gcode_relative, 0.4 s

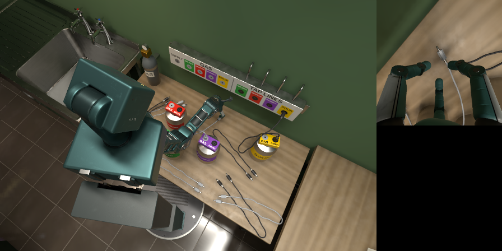R 505 -252 76, 5 -16 -99, -99 11 -6, 42, tips 0 -29 152, 25 15 152, -25 15 152. Base. Camera -132 -202 1293, 40 8 -91, 15 -99 -2

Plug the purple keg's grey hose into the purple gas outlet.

G91 G1 X4.4 Y-14.3 Z-31.5 A0.0 B0.0 C0.0 S41.9
